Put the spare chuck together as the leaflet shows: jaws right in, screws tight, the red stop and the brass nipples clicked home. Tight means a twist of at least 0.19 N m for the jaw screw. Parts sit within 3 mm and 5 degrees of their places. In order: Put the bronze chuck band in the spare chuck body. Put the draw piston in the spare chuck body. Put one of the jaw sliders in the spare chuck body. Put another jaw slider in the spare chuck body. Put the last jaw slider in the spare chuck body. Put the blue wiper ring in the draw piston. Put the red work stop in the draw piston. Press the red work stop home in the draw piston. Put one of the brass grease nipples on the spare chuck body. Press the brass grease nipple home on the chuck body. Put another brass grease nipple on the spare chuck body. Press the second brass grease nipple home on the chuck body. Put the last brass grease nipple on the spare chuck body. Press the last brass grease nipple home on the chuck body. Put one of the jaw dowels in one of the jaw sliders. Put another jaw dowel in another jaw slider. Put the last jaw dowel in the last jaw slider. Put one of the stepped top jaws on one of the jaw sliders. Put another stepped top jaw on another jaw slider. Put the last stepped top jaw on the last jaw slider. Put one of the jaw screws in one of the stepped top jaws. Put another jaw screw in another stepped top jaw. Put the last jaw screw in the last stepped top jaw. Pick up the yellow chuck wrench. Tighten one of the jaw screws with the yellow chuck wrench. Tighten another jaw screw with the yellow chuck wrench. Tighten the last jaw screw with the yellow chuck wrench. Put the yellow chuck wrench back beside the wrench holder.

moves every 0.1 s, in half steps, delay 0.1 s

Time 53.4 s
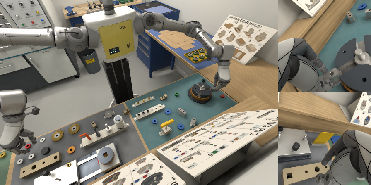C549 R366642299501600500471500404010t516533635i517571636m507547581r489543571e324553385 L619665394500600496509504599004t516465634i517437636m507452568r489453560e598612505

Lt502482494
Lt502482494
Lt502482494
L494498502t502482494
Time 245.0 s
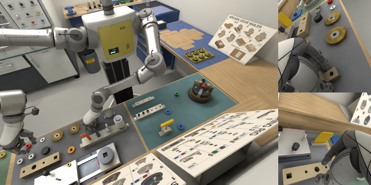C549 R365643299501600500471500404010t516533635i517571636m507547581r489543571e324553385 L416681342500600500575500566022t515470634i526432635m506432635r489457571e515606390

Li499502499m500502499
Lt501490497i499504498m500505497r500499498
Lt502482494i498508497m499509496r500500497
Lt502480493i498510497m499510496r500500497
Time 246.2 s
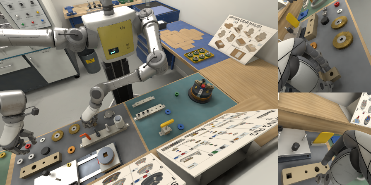C549 R365643299501600500471500404010t516533635i517571636m507547581r489543571e324552385 L418671343500600500570500572017t516467634i525434635m506434635r489455562e519602389

L588432524499470498500t500481494
L599444529502470499500t500481494r500498499e580468514
L603454529502470499500t500481494e583470520
L606462530501470497500t500481494e580476525
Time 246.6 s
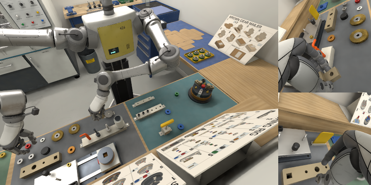C549 R366643299501600500471500404010t516533635i517571636m507547581r489543571e324553385 L435657347500600500553500585017t516467634i525434635m506434635r489454560e535596391

L608470531501470497500t500481494e580486531
L613476532501468497500t500481494e583486537
L613480532502468499500t500481494e578488541
L610484531502470499500t499481494e577488545
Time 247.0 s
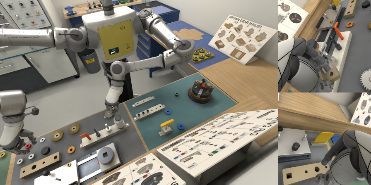C549 R365643299501600500471500404010t516533635i517571636m507547581r489543571e324553385 L457650353500600499534501594017t516467634i525434635m506434635r489453560e553593398

L612486530501470497500t499481494
L613490532501470497500t499481494
L613490532501470497500t499481494
L613492532502468499500t499481494e569490564
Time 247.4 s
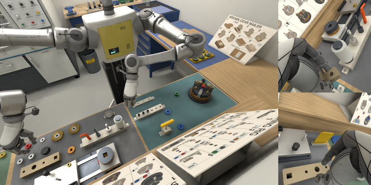C549 R365643299501600500471500404010t516533635i517571636m507547581r489543571e324553385 L480647359500600499513501599017t516467634i525434635m506434635r489453560e570592409

L615494531502468499500t499481494e564486566
L613498532501470497500t499481494e564488572
L613500532501470497500t498481494e562490577
L613500534501468497500t498481494e556492579
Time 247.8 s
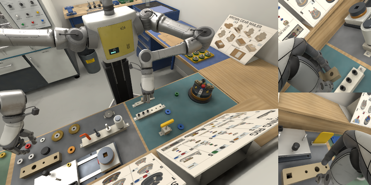C549 R365643299501600500471500404010t516533635i517571636m507547581r489543571e324553385 L502646364500600500491500600017t516467634i525434635m506434635r489453560e584590424

L613502534502468499500t498481494e550490581
L613502532502470499500t498481494m500509497e547484585
L613502532502470499500t498481494e541488585
L613502532499470498500t498481494e533486582
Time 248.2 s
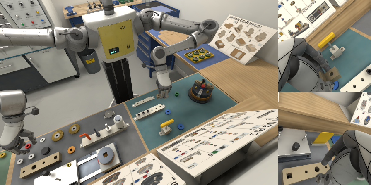C549 R366643299501600500471500404010t516533635i517571636m507547581r489543571e324552385 L526647371500600500469500595017t516467634i525434635m506434635r489453560e595588441

L613504532499468498500t498481494m500509496e528486579
L613506532499468498500t498481494e525484576
L610508531500470500500t497481494e520484576
L610508531500470500500t497481494e517482573
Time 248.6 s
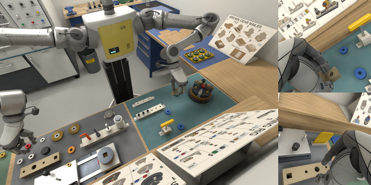C549 R366643299501600500471500404010t516533635i517571636m507547581r489543571e324553385 L546648376500600500451500587017t516467634i525434635m507434635r489453560e601585459

L613508532501470497500t497481494
L613512532501470497500t497481494
L610512531499470498500t497481494
L603512529500470500500t497481494
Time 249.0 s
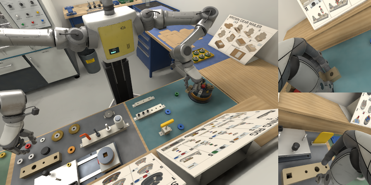C549 R365643299501600500471500404010t516533635i517571636m507547581r489543571e324553385 L571650383500600501432500573017t516467634i525434635m507434635r489453560e604582474

L592512527500474500500t497481494e501486536
L568510521499480498500t497481494i499510497
L542508514499488498500t497481494
L518506508499494498500t497481494
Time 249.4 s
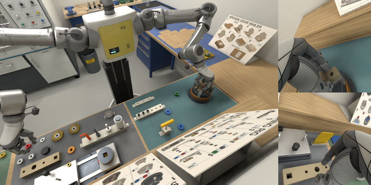C549 R366642299501600500471500404010t516533635i517571636m507547581r489543571e324552385 L590653387500600501420500560017t516467634i525434635m507434635r489453560e604579483

L505500502t497481494
Lt497481494
Lt496481494
L499498503t496481494
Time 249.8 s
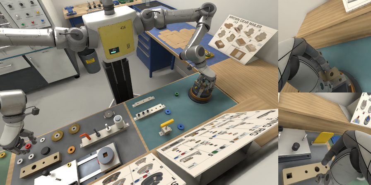C549 R366643299501600500471500404010t516533635i517571636m507547581r489543571e324553385 L593654388501600500418500558017t516467634i526434635m507434635r489453560e604580483

L499502503499500498500t496481494
L496508501t496481494
L496512501499502496500t496481494
L499510503t496481494
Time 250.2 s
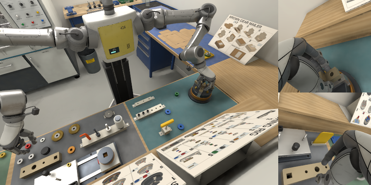C549 R366643299501600500471500404010t516533635i517571636m507547581r489543571e324553385 L592655388502600500418501558017t516467634i526435635m507434635r489453560e605581483

L499506503t496481494
Lt496481494
L501498502t496481494
Lt496481494
Lt496481494
Lt496481494
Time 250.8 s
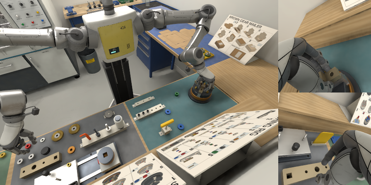C549 R366643299501600500471500404010t516533635i517571636m507547581r489543571e324553385 L592657388503600500419502558017t516467634i526435635m507434635r489453560e605582483

L499500503t496481494
L499502503499500498500t496481494
L501506502t496481494i499509497
L501510502t496481494
L501514504t496481494
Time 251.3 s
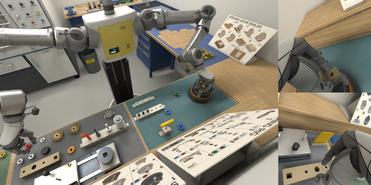C549 R366643299501600500471500404010t516533635i517571636m507547581r489543571e324553385 L592658388504600499419503558017t516467634i526435635m507434635r489453560e605583482

L500514504t496481494
L499510503t496481494
Lt496481494
Lt496481494
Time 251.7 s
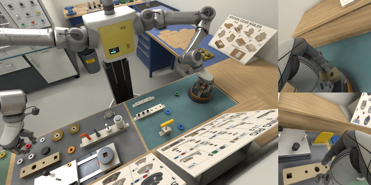C549 R366643299501600500471500404010t516533635i517571636m507547581r489543571e324553385 L592661388504600500419503558017t516467634i526435635m507434635r489453560e605585482

Lt496481494
Lt496481494
L501500502t497490497i499504498m500505498
Lt500499500i500501500m500501500
Lt500501500i500499500m500499500
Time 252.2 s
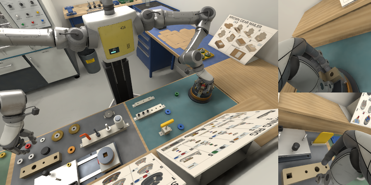C549 R366643299501600500471500404010t516533635i517571636m507547581r489543571e324553385 L592661388504600499419503558017t516468634i526435635m507434635r489453560e604585482

hold
Lt500501500i500499500m500499500
Li500499500m500499500
Lt499504500i500495500m500495500
Lt499506500i500492500m500492500r500502505
Lt499505500i499494500
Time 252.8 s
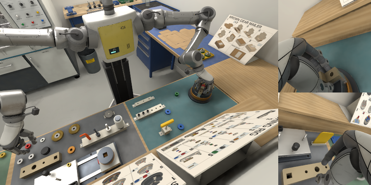C549 R366643299501600500471500404010t516533635i517571636m507547581r489543571e324553385 L592661388504600499419503558024t515471634i527431635m507431636r489453560e604585482

Lt500501500i499497500r500501506
Lt500499500r500501506
hold
Lt500499500r500501503
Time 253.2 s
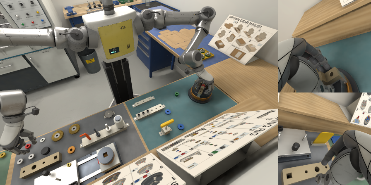C549 R366643299501600500471500404010t516533635i517571636m507547581r489543571e324553385 L592661388504600499419503558034t514475634i526425635m507425636r489455568e604585482

hold
hold
L500496504
L500492504
L501486502r500500501
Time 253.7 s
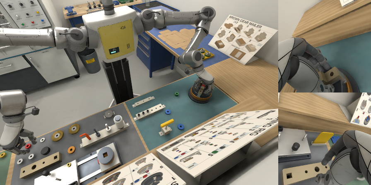C549 R366643299501600500471500404010t516533635i517571636m507547581r489543571e324553385 L592661388504600499419503558033t515474634i526425635m507424636r489456571e605585482

L501476502
L501462502
L501460502
L499468503
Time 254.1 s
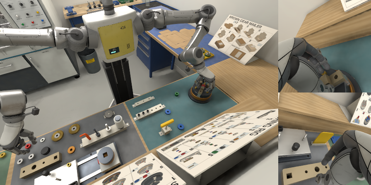C549 R366643299501600500471500404010t516533635i517571636m507547581r489543571e324553385 L592655388504600499419503558033t515474634i526425635m507424636r489456572e605582483

L499480503
hold
hold
hold
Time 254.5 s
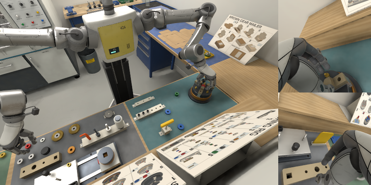C549 R366643299501600500471500404010t516533635i517571636m507547581r489543571e324553385 L592652388504600499419503558033t515474634i526425635m507424636r489456572e605580484

Lt500501501i500498501m499501499
Lt499508502i499489502m499510494
Lt497521502i496476502m498524476
Lt495529499i493470499m499523460
Lt496526497i494476497m503515457
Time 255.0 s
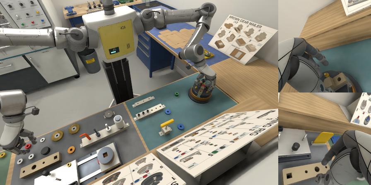C549 R366643299501600500471500404010t516533635i517571636m507547581r489543571e324553385 L592652388504600499419503558048t512489636i523406638m504445618r489456572e604580484

Lt498516497i495488497m501504473
hold
Lm500500496
hold
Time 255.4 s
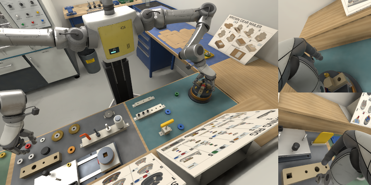C549 R366643299501600500471500404010t516533635i517571636m507547581r489543571e324553385 L592652388504600499419503558073t509510633i517388634m507453582r489456572e604580484

L494496500500502500500t501496501i500507501
L484488498500506500500t501492501i499510501
L462486491500512500500t502490500i500511500e499494481
L433490483500520500500t502490500i500510500
L410496477501528502500t502490500i500510500
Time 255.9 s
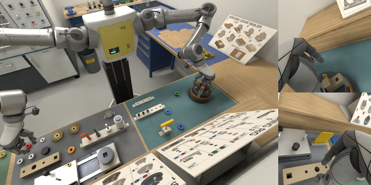C549 R366643299501600500471500404010t516533635i517571636m507547581r489543571e324553385 L589650387504600499421503562060t510502634i516399635m507453581r489456572e604579482

L395500472501532502500t502490500i500510500
L390506469501532502500t502490500i500510500e494528434
L390512469501532502500t502490500i500511500e490530429
L391514471501534502500t502490500i500511500e488528430
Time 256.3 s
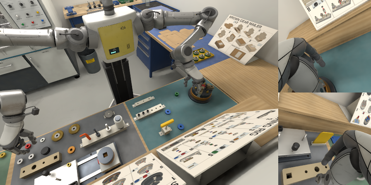C549 R365643299501600500471500404010t516533635i517571636m507547581r489543571e324553385 L568651381503600499436502577040t512489634i516412635m507453581r489456572e604584472

L389516472499534503500t502491500i500511500e482532425
L389520474501534502500t501493500i500505500e476538421
L392516470501534502500t501493500i500504500e472532421
L393524472501534502500t499500500i500505499m500500499r500500499e468536422
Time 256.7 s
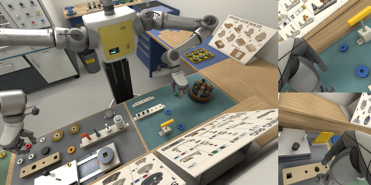C549 R365642299501600500471500404010t516533635i517571636m507547581r489543571e324553385 L545654374502600499456502590023t514478634i516425636m507453580r489456572e600590456

L393526472499532503500t500494499i501512498m500500497r500500497e464536424
L393528472501532502500t500499500i499500500m500500501r500501500e457538422
L393530472501534502500t500498500i500499500m500500501r500500501e454534425
L400536474501534502500i499494501e456534435
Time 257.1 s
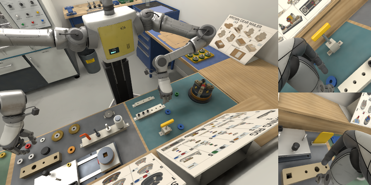C549 R365643299501600500471500404010t516533635i517571636m507547581r489543571e324553385 L526659369502600500475501597014t515473634i517433634m507453578r489456570e593597439

L410542477501530502500e455536442
L432540483499524503500t500499500e463534460
L460534492499516503500
L485524499499510503500
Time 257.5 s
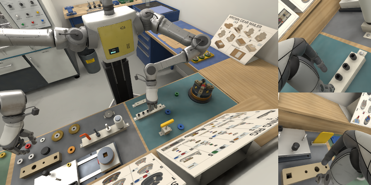C549 R365643299501600500471500404010t516533635i517571636m507547581r489543571e324552385 L504668362502600501500499600017t515473634i516427635m507453580r489456571e583604427

hold
hold
hold
hold
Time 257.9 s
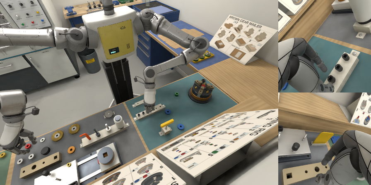C549 R366642299501600500471500404010t516533635i517571636m507547581r489543571e324552385 L502671362501600500504500600016t515472634i516427635m507453580r489456571e583606427

L501500502
hold
hold
hold
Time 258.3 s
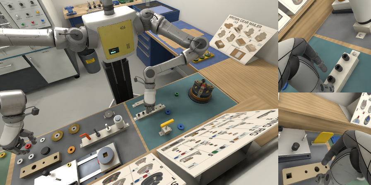C549 R365643299501600500471500404010t516533635i517571636m507547581r489543571e324552385 L502671362501600500504500600016t515472634i516427635m507453580r489456571e583607427

L501506502
L501516502
L501520504
L501518504
L501512504
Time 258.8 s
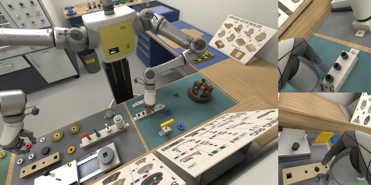C549 R365643299501600500471500404010t516533635i517571636m507547581r489543571e324552385 L502673362501600500504500600016t515472634i516427635m507453580r489456571e582609427

L501504502
hold
Lt500499500i500502500
Lt501496500i500505500
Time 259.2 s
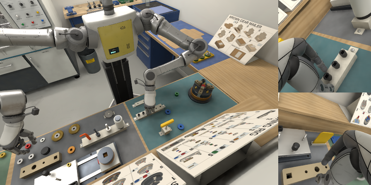C549 R365643299501600500471500404010t516533635i517571636m507547581r489543571e324552385 L502676362501600500504500600016t515472634i516427635m507453580r489456571e582610428

Li500505500
Lt500496500i500505500
Lt500497500i500505500
Lt501497500i501505500
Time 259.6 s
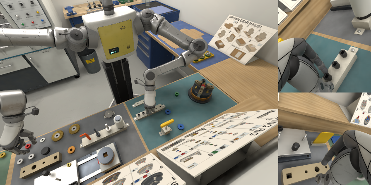C549 R365643299501600500471500404010t516533635i517571636m507547581r489543571e324552385 L502676362501600500504500600010t515468634i516432636m507453580r489456571e582610428

Lt501497500i501506500
Lt501497500i501506500
Lt500501500i500502499
Lt500497499i501506498r500500499
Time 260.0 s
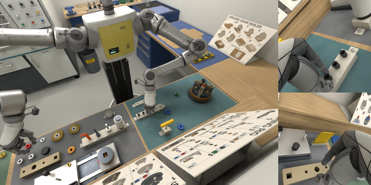C549 R365643299501600500471500404010t516533635i517571636m507547581r489543571e324552385 L502675362501600500504500600005t516466634i517437636m507453580r489456571e582610428

Lt500492498i501509497m500500497r500500497
Lt501488497i502511496r500500497
Lt501489497i502511496m500500496r500500497
L501490504t501489497i502512496m500500497r500500497
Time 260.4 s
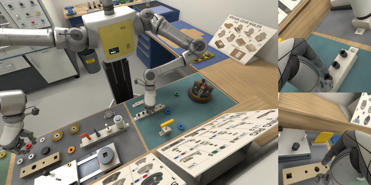C549 R365643299501600500471500404010t516533635i517571636m507547581r489543571e324552385 L502676362501600500504500600003t516465634i517438636m507453577r489456568e582610428

L501482504t501489497m500500497r500500497
L499470503t501489497m500500497r500500497
L499464503t501489497m500500497r500499497
L501460502t501489497m500500497r500499497e503468490
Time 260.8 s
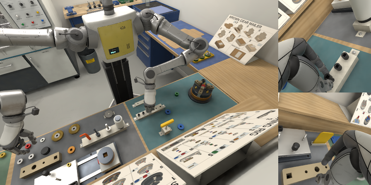C549 R365643299501600500471500404010t516533635i517571636m507547581r489543571e324552385 L502672362501600500504500600003t516465634i517438636m507453573r489456564e582608427

L503460503t501489497m500500497r500499497e506466493
L515454507500498500500e511462502
L532448511502494499500t501489497m500499497r500499498e524460517
L559444520500492500500e539450541
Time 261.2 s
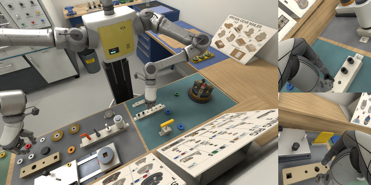C549 R365643299501600500471500404010t516533635i517571636m507547581r489543571e324553385 L504663362501600500503500600003t516465634i517438636m507452570r489455561e584602427

L581446527500490500500e550448562
L596452532500490500500e554444580
L601460534500490500500e547446585
L603466534500490500500
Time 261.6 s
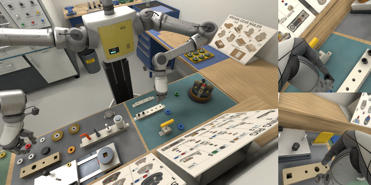C549 R366642299501600500471500404010t516533635i517571636m507547581r489543571e324552385 L518654367500600500497500600004t516465634i517438636m507451568r489454560e593591439

L605468533502490499500
L605472535502490499500
L605474535500488500500
L606478537500488500500
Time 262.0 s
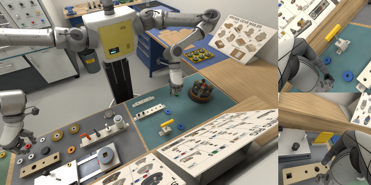C549 R365643299501600500471500404010t516533635i517571636m507547581r489543571e324553385 L542647374500600500489500599004t516465634i517438636m507451568r489454560e602582459

L607480534500490500500e508456589
L607482534500490500500e506456588
L607484534500488500500e502460583
L608486536502488499500
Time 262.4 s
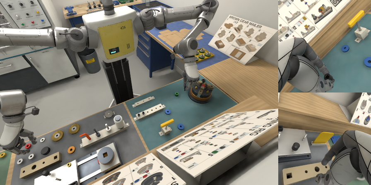C549 R366642299501600500471500404010t516533635i517571636m507547581r489543571e324553385 L564643381500600500481500598004t516465634i517438636m507451568r489454560e604573479

L608490536502490499500
L608492536499490498500
L608496536497488499500
L608504536499488498500
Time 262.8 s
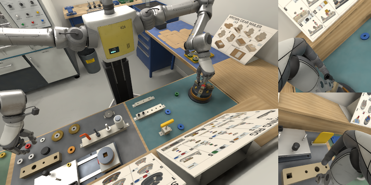C549 R366643299501600500471500404010t516533635i517571636m507547581r489543571e324552385 L586641388500600501474500597004t516465634i517438636m507451568r489454560e603567494

L605510535500490500500
L598522531500490500500
L581532527500490500500
L552534519499492498500
